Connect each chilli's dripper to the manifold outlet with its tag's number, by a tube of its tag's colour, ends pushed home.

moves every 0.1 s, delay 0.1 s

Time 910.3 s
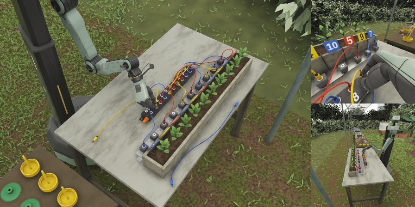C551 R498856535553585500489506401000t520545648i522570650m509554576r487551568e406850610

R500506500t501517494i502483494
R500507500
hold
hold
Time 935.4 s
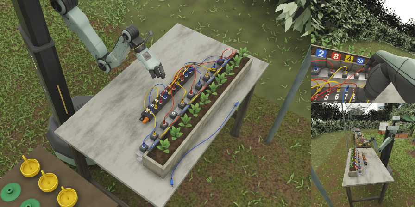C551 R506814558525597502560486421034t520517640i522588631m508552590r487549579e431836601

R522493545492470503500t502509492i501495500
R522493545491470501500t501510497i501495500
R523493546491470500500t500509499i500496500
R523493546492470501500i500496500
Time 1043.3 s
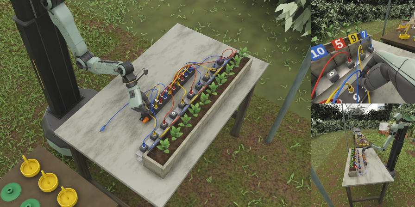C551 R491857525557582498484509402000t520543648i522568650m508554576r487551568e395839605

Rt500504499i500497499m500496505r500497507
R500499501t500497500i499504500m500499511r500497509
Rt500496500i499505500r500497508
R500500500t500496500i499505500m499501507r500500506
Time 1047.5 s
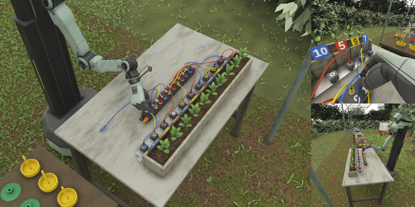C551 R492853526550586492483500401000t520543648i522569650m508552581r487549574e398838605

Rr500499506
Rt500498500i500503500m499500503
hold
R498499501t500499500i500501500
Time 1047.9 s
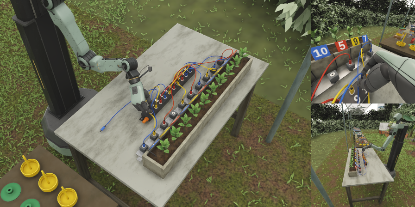C551 R492853526550586492483500401006t519538648i521574650m508552588r487548580e398838605

R490493504m500500502
R481485508m500500502
R474478516500499501500
R472474522500498503500
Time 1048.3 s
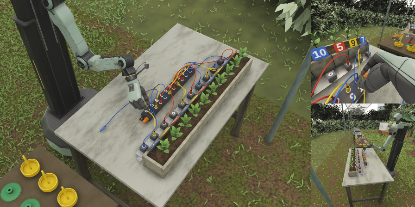C551 R485847530550586492484500401007t520538648i521575650m508552589r487548580e394840608

R472476517501491512500
R473483508502484522500
R473491496501481526500
R473499488499481527500
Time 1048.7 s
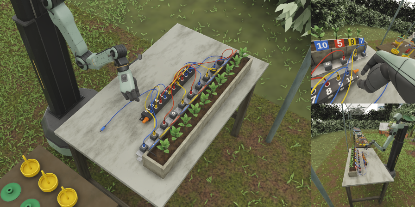C551 R471840534526597500504499400007t520538648i521575650m508552590r487548580e396839604

R474504484497481527500
R475507482495481526500
R476510482493481525500
R477510482490481525500
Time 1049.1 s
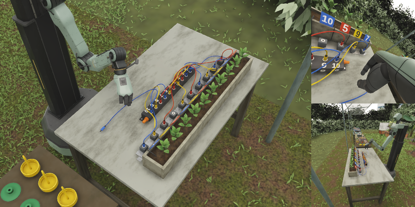C551 R458843526487599494533499406007t520538648i521575650m508552590r487548580e398837600

R477511483488482524500
R476512484487482523500
R475513484485481522500
R474513484484481521500
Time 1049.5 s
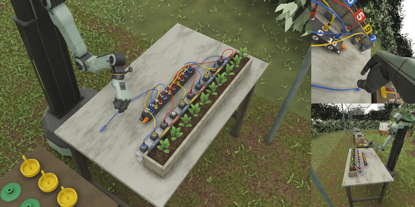C551 R445848516456582464562498422007t520538648i521575650m508552590r487548580e392840605

R473514485482482519500
R473516485481482517500
R473518485482483515500
R474519486484486512500
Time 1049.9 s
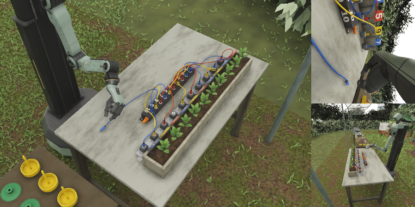C551 R434853509452559436579498439007t520538648i521575650m508552590r487548580e376845616

R481521490490491506500
R490520494
R496513497499500500500
hold
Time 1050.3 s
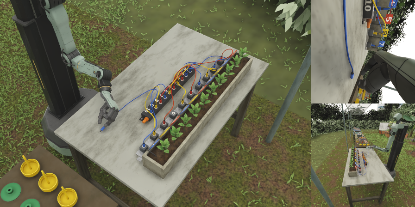C551 R429860505454550427584497445007t520538648i521575650m508552590r487548580e370847622

hold
hold
hold
R501506499503502498500
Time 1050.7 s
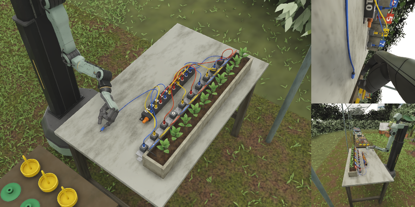C551 R429860505454550427583497445007t520538648i521575650m508552590r487548580e370847622

R501512497505504496500
R501513497506504496500
R501512498506504496500
R500511499
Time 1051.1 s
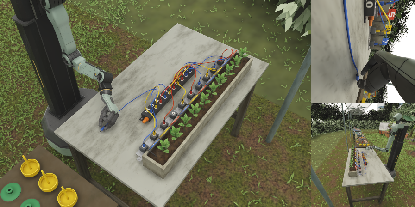C551 R429866505452559435580498440007t520538648i521575650m508552590r487548580e372846619

R500510500t500501500
R500506501t500503500i500496500
R500504501501500500500i500498500m500500499r500500499
Rt501507498i501493498m500500497r500500497
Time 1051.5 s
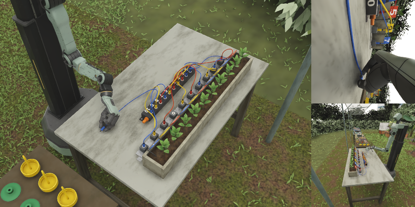C551 R429868505453560435579497439004t519540648i521574650m508552589r487548580e372846619

Rt502510498i502490497m500500496r500500496
Rt501509498m500500496
Rt501505499m500500496r500500496
Rm500500496
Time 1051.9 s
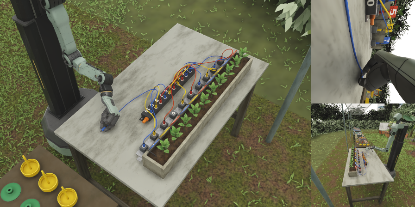C551 R429868504453560435579497439000t520545647i521573650m508553584r487548575e372846619

R499502501t501504499i502491498m500500496r500500497
R499499501m500500496r500501497
R499496501t500505499i501491498m500500496r500501497
R499492501t500506498i501491497m500500496r500501497
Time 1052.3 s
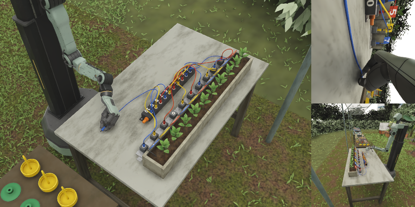C551 R429867505453560436579498439000t520544648i522571650m508553580r487549571e372846619

R500487500t500505499i500495499r500501497
R500484500t500502499i500498499m500501499r500501498
R500482500m500501501r500501500
R501486500m500500502r500500502
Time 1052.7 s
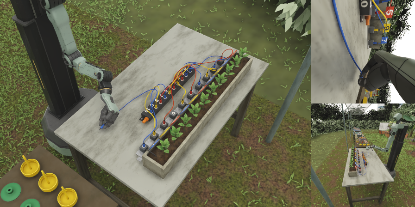C551 R429861505453560436579498439000t519543648i521571650m508553578r487550569e373846618

R501493500t500503499m500500502
hold
hold
R508489502501501499500t501504499m500500501r500500501
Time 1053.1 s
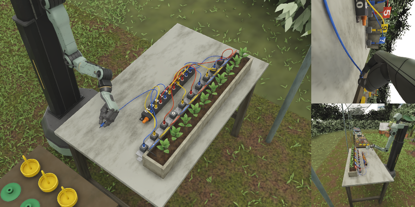C551 R429859505452560436579498439000t519543648i521571649m508553579r487550571e373846617

R517477505503504497500i501496499
R524466507508509494500t501506499i501495499m500500499r500500499
R529461507512513490500t501505499
R532457507513516487500t501506499i501494499m500500498r500501498
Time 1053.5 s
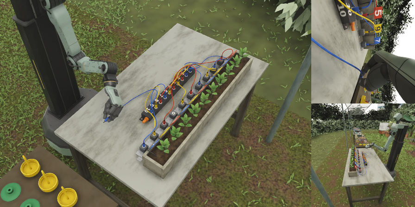C551 R441844509452573452569497428000t520544648i522571650m508553579r487550570e386842608

R534457508514518485500t501507498i501493498m500500498r500501498
R538461508513518484500t501508497i501492497m500501498r500501498
R542467508512517484500t501510497i501490497m500501498
R546476508510517483500t501511497i501490497
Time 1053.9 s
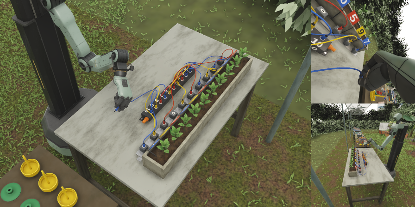C551 R456830513461589476550498413000t520544648i522570650m508554577r487551568e407830593

R548484508509517482500
R549490508508517481500i502489497r500500499
R550494508506517481500
R549496508505517480500
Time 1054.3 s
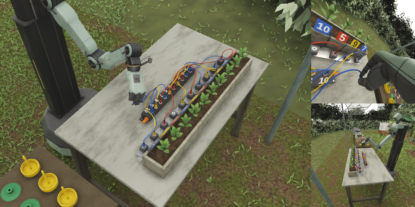C551 R482825518487599496521499402000t520544648i522570650m508554576r487551567e420820588

R549497509503517480500
R550497510502517480500
R550500511501517479500
R547508511499517479500
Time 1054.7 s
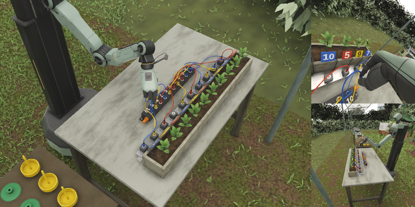C551 R502825522513599499497499400000t520544648i522570650m508554576r487551567e428813590

R542519510497517480500
R529534508496516480500
R514546506496515481500
R505547504496513485500
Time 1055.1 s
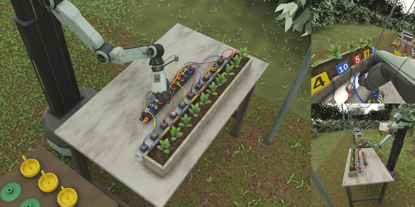C551 R517838525539591488472499404000t519544648i522570650m508554576r487551567e427818597

R504540502496510489500
R509527499497505493500
R514515498t501511497i501487496
R511506499500500500500
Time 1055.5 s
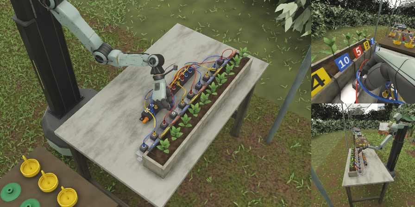C551 R522850524548586481464499407000t519544648i522570650m508554576r487551567e425821600

hold
Rt501510497i502489497
Rt501507498i501493498
Rt501505498i501494498m500500501r500500501
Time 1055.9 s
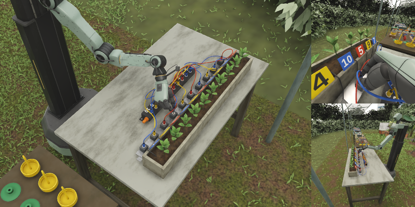C551 R522851525547586481464499407000t519544648i521570650m508554576r487551567e426820600

Rt501506499r500500502
R500501499500500499500i501493498m500499502
R500502499501500498500
R500503499502500498500
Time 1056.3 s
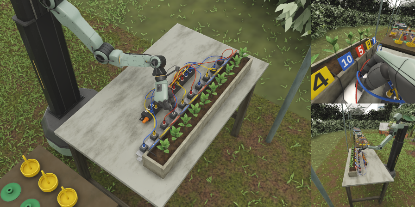C551 R523851524549585482464501407000t519543649i521570650m508553578r487551569e426820600

R500503499502500498500
R499503499
R499503500
R500504500
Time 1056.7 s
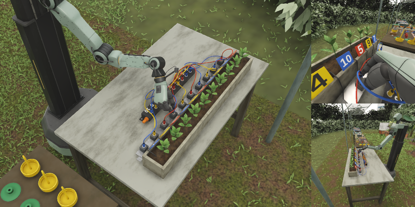C551 R522853524550585483464503407000t519543649i521570650m508553578r487551569e425821599

R500505500
R500504500
Rt501509497i501491497m500501499
Rt501510497i502489497r500500499
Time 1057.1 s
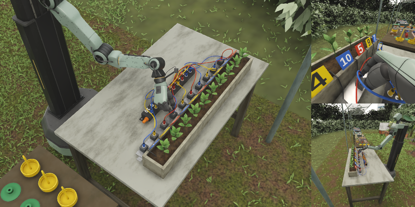C551 R522853524550585483464503407000t519544649i521570650m508553578r487551569e425821600

Rt501511496i502488496
Rt501513496i502487496m500500499
R500504500t502518494i503481493
R500506500t502519493i503480493r500500499
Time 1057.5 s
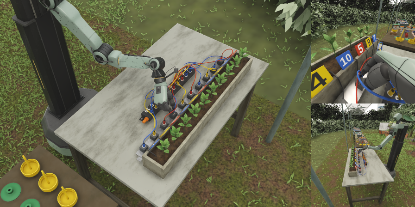C551 R522854524550585483464503407000t519544649i522569650m508554576r487551568e425821600

R500507501
R499508501
R499508500501500500500
R500506500
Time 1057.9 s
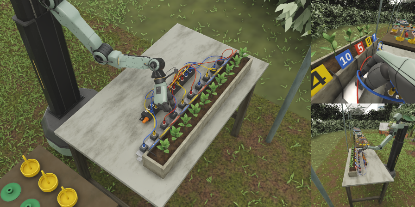C551 R522854524551584483464503407000t519544648i521569650m508554576r487551567e424821600

hold
hold
R500503500
R501500500
R501500500t501513496i502486495m500500502r500499503
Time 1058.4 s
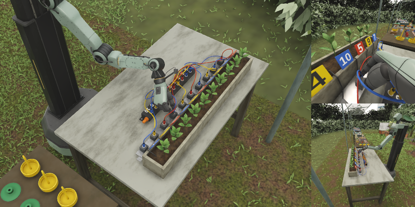C551 R522854524551584483464503407000t519544648i521569650m508554576r487551567e424821599

Rt501503499i501496498m500499509r500497507
Rt501496500i500503499m500499507r500499509
Rt501495500i500504500m500499510r500500508
R500500500t500495500i499504500r500500506
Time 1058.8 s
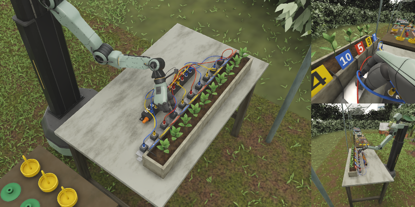C551 R523854524551585483464503407002t519541648i522572650m508553585r487550576e424821599

R500499500t500496500m500499504
R501495500499500501500t500499500i500501500m500500502r500499502
R502491500499500502500
R502490500499500503500i500499500
